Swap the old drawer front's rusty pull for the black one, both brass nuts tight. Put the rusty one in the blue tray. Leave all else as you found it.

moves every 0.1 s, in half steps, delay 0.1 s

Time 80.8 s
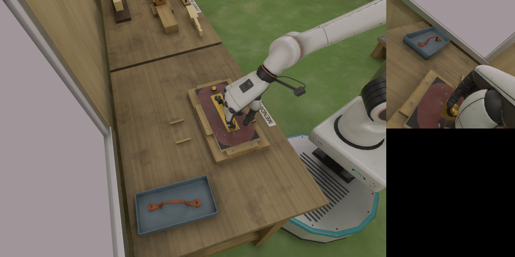C554 R529669376499600499405499470014t524543676i524593678m509562598r486557590l469557581e649558374

R441500547m500500506
R425504498i498486498m500500503l501499501
R450502461i499496499m499500503l500499501
R492500448i500499500m499500502l500499501
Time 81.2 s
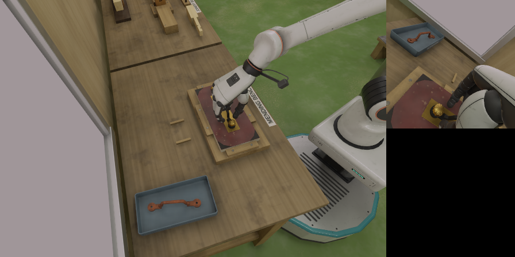C554 R517669381501600500405501470015t521540677i521591678m509562603r486557593l470556583e636558377

R516496442t504503500i500501500
R526498441t513506500
R554498468t520514500
R574498508t513517498
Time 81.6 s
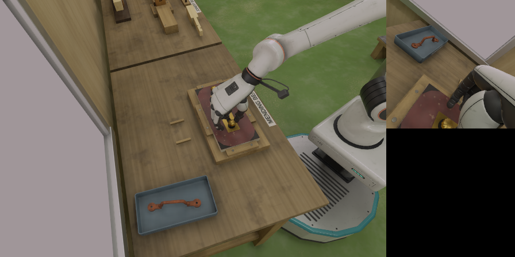C554 R520669373501600500405501470027t515529678i522592678m509562605r486557593l470555584e640558376

R551500537t501503500
R510500550t497498500
R487502557t495497500
R473500562
